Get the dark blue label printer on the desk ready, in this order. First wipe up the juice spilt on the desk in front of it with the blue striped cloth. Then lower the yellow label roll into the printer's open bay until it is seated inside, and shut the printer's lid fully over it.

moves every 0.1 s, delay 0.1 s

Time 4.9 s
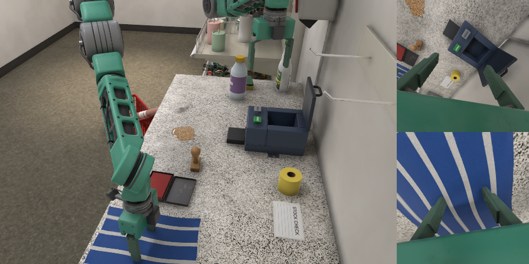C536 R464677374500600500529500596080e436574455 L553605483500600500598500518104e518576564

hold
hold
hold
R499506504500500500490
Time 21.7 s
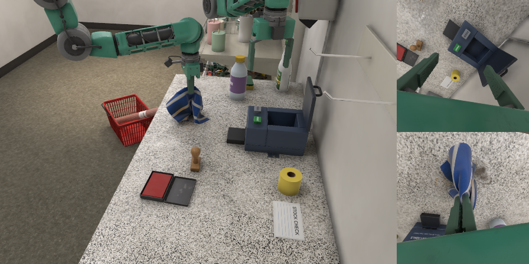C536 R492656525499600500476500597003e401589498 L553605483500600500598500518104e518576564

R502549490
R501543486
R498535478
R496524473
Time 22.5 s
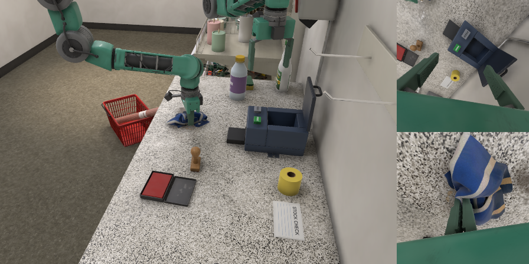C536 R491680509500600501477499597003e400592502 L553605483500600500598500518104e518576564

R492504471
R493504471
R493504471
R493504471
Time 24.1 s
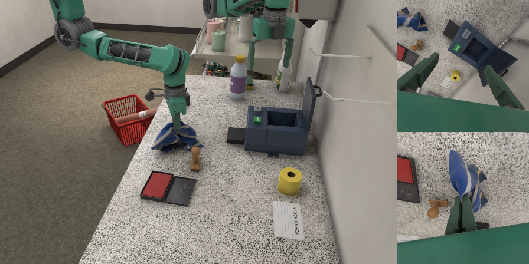C536 R480655471501600500476500597003e397587515 L553605483500600500598500518104e518576564

R482458475
R475466468
R471477462
R469485458
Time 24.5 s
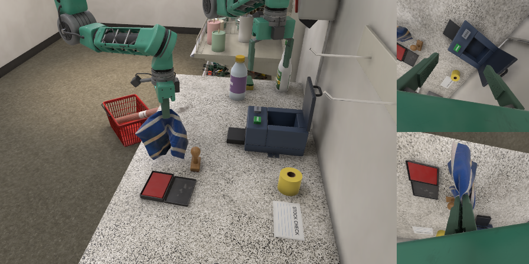C536 R472639459501600500477500597003e399584519 L553605483500600500598500518104e518576564

R468490457
R467491457
R467491457
R470491459
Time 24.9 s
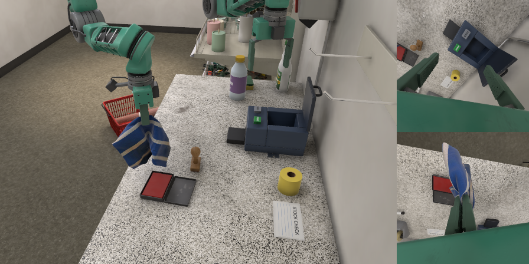C536 R458635442501600500476500597003e407584521 L553605483500600500598500518104e518576564

R480494472
hold
hold
hold
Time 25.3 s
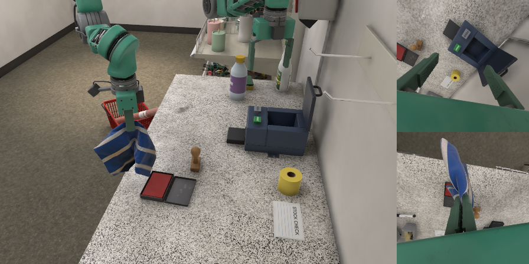C536 R451633433500600500477500597003e412584518 L553605483500600500598500518104e518576564

hold
hold
hold
hold
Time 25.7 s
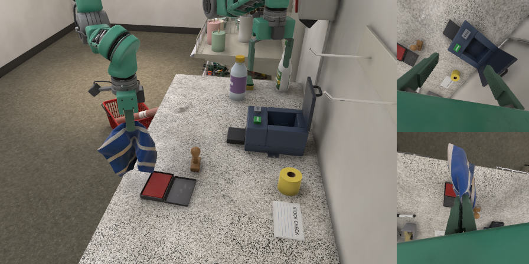C536 R452633433500600500476500597003e412584518 L553605483500600500598500518104e518576564

hold
hold
hold
hold
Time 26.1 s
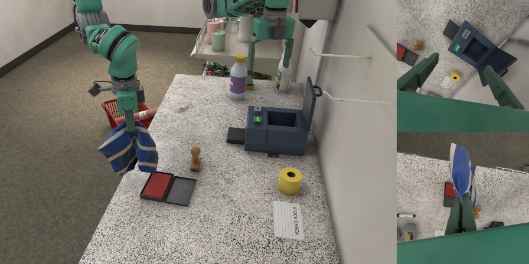C536 R452633433500600500476500597003e412584518 L553605483500600500598500518104e518576564

hold
hold
hold
hold
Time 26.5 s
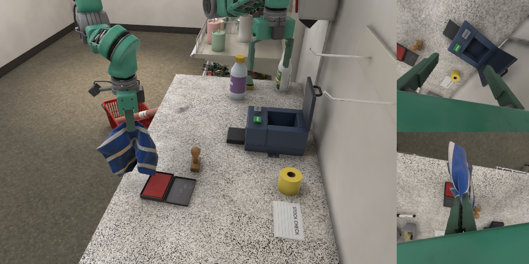C536 R452633433500600500477500597003e412584518 L553605483500600500598500518104e518576564

hold
hold
hold
hold
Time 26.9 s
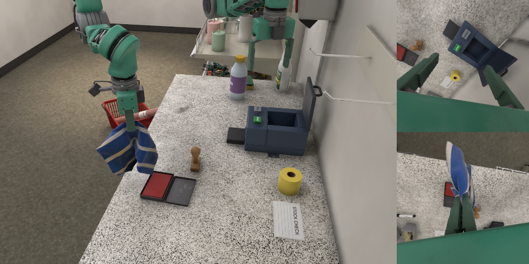C536 R452633433500600500477500597003e412584518 L553605483500600500598500518104e518576564

hold
hold
hold
hold
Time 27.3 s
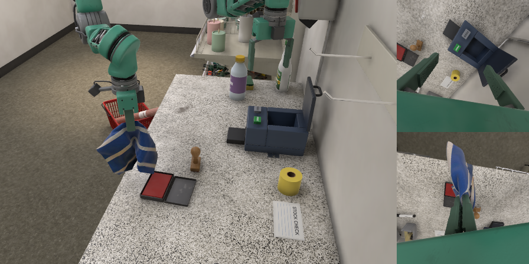C536 R452633433500600500477500597003e412584518 L553605483500600500598500518104e518576564

hold
hold
hold
hold
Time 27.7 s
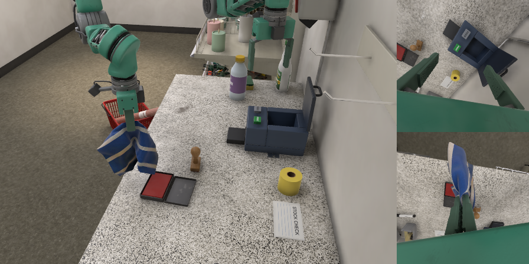C536 R452633433500600500477500597003e412584518 L553605483500600500598500518104e518576564

hold
hold
hold
hold
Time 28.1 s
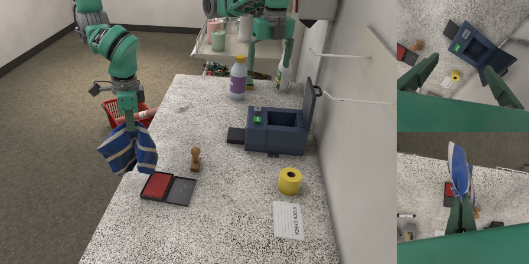C536 R452633433500600500477500597003e412584518 L553605483500600500598500518104e518576564

hold
hold
hold
hold
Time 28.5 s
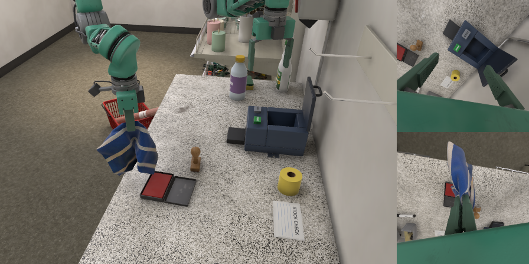C536 R452633433500600500477500597003e412584518 L553605483500600500598500518104e518576564

R505500478
R510500457
R514498444
R512498446
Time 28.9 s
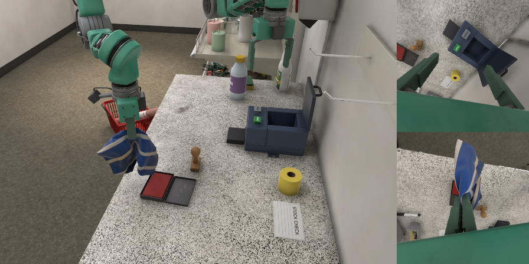C536 R454633422500600500476500597003e416585510 L553605483500600500598500518104e518576564

R512499446
R512501446 L499503498
R512509449 L495517488500498500500
R512518451 L490532477500497500495
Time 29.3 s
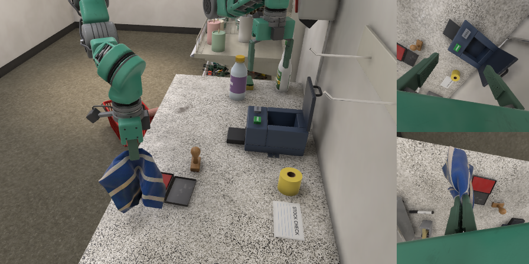C536 R459633399500600501477499597003e425585489 L553606482500600500598500518104e518577564

R510530457 L488540470500497500500
R508539465 L487540470500496500493
R506547475 L487540470500496500500
R505551480 L487541470500496501496
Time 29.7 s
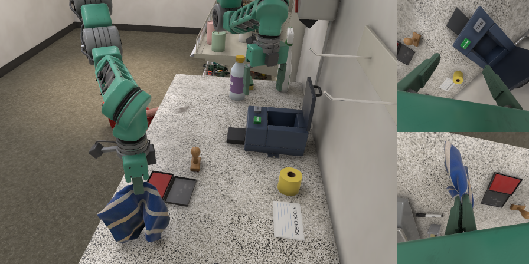C536 R463646383500600501476499597003e430583472 L547622470501600500597499524097e526587559

R503552485 L488541470500496501500
R503549488 L488541470499496500500
R502545493 L488540470499496500500
R501539497499500500533 L487540470499496500496
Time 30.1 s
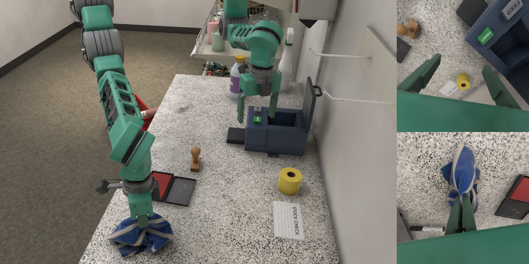C536 R465668376500600501476499597003e434582462 L542641456500600501595500530094e532594549

R500526500 L487540468499496500500
R500506500499500499540 L488536466499496500500
R500478500499500499540 L495529462499496501500
R499456500500500500540 L504520460499496501500
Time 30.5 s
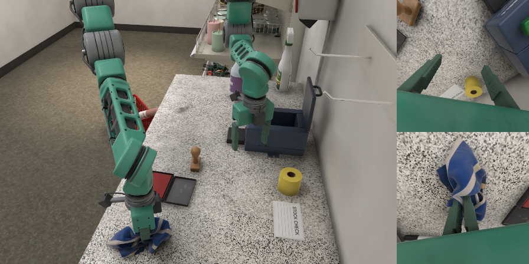C536 R465673376500600500476500597012e434582461 L537655444500600500594499535090e534597540

R501444499500500500540 L522511464500496500500
R501442500501500500540 L537504468500496500500
R501442501501500500540 L546501472499496500500
R500446501501500500540 L544500476499496500500
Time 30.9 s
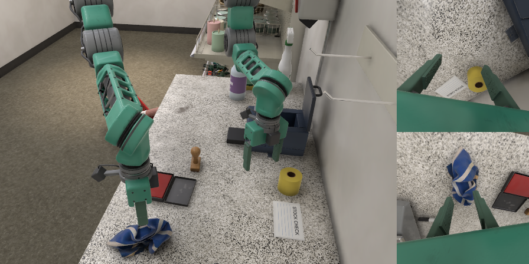C536 R465651376500600499476501597047e433582465 L547660430499600501591500540090e535599525

R500465501501500500540e500490499 L528499486e504500485
R500486501501500501540 L511499495
R499500502501500501535
hold
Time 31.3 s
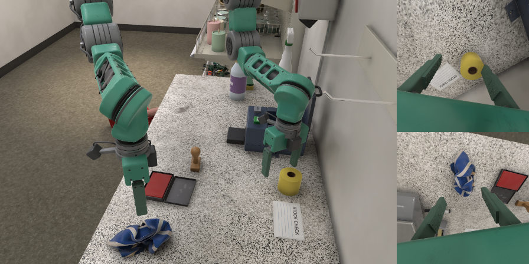C536 R465639376500600500476500597083e433578465 L557659425499600500590501543090e537599517

hold
hold
R500500501
hold
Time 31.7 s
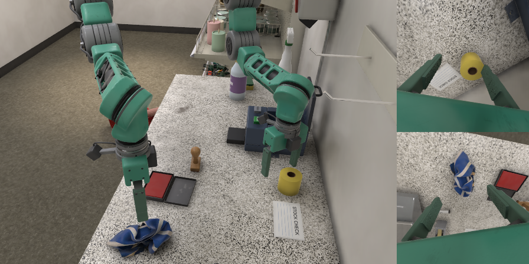C536 R465639376500600500476500597104e433578465 L557659425500600500590500543090e537599517

L499500500
hold
hold
hold
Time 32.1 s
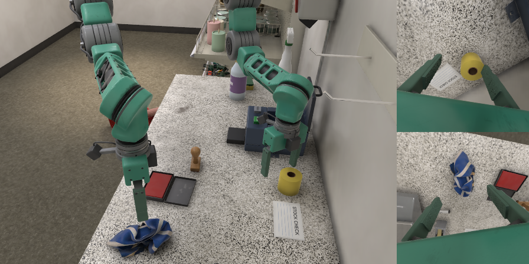C536 R465639376500600500476500597104e433578465 L556659425500600500590500543090e537599517

L518504498
L533509496
L529514496
L511517498500500499464
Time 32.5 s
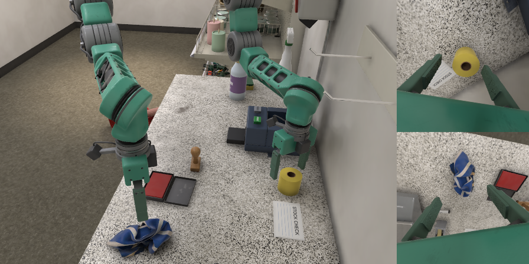C536 R465639376500600500476500597104e433578465 L565662424500600500590500543090e538598515

L500520500
L499519500
L500512500
hold
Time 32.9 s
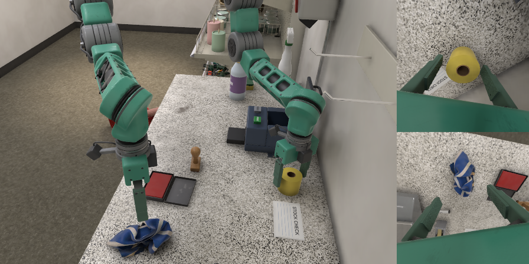C536 R465639376500600500476500597104e433578465 L566670423500600500590500543081e538598513

hold
L500500500
hold
hold
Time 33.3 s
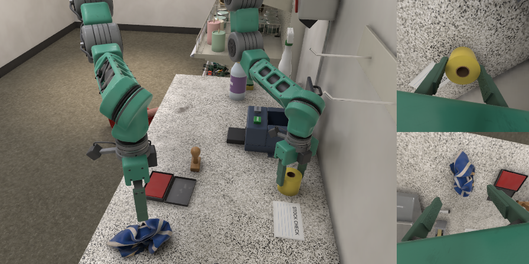C536 R465639376500600500476500597104e433578465 L566670423500600500590500543063e538599514

L493488507500499500500
L484477515
L472477526500499500500
L465482535501498501500
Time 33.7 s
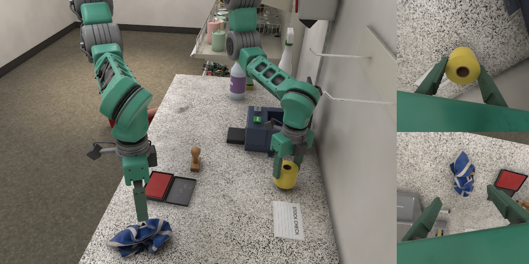C536 R465639376500600500476500597104e433578465 L562664427501600499590500544063e537599517

L464480539
L468473538500498500500
L476465535500498500500
L485459534
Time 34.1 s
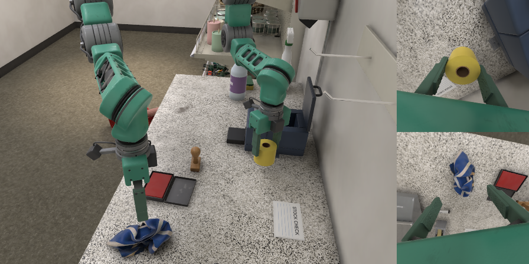C536 R465639376500600500476500597104e433578465 L548654443501600499589500546063e533598534

L498460535501498501500
L509467539
L522480541501498500500
L531493540500498500500
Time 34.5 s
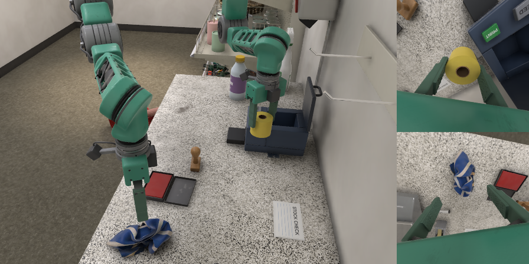C536 R465639376500600500476500597104e433578465 L550639460500600500587500549063e529594551

L535501539
L536503540501498500500
L536503539501498499500
L535503537
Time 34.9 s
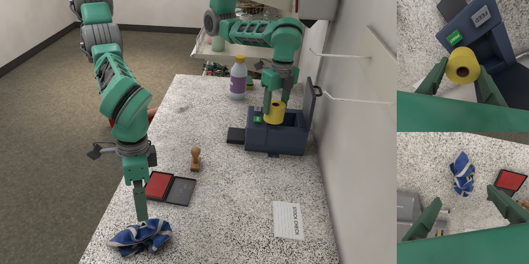C536 R465639376500600500476500597104e433578465 L562639474499600500586501551063e519590556

L522502524
L509501509
hold
hold
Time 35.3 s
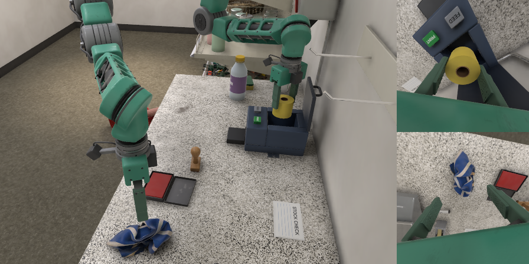C536 R465639376500600500476500597104e433578465 L570640483500600500586500551063e510588555

L501500500
hold
L501505500
L503513499
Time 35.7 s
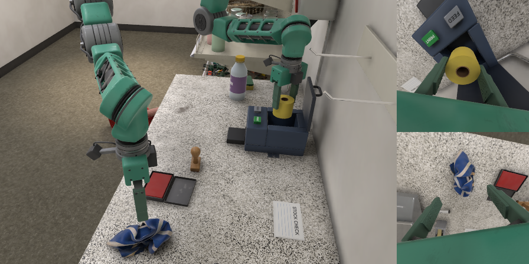C536 R465639376500600500476500597104e433578465 L570640483500600500586500551063e510588555

L503523500
L502530500
L501535500
L500537500
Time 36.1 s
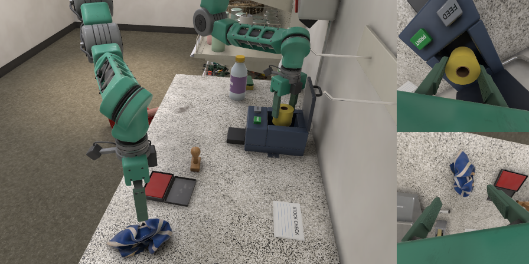C536 R465639376500600500476500597104e433578465 L571651482500600500586500551063e510589555

L500531500
L500522500
L500512500500500500510
L500505500500500500506
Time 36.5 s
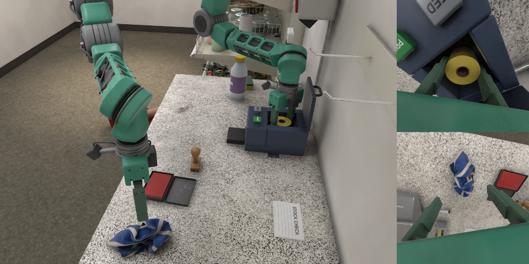C536 R465639376500600500476500597104e433578465 L571662482500600500586500551063e510590554

hold
hold
hold
hold
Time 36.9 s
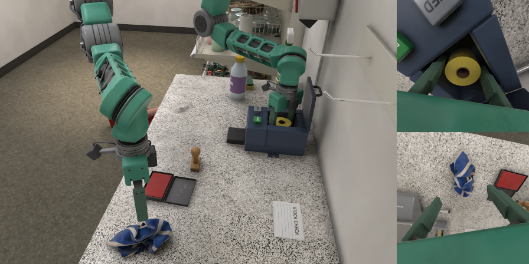C536 R465639376500600500476500597104e433578465 L571663482500600500586500551071e510590554

hold
hold
L500488500
L500468500
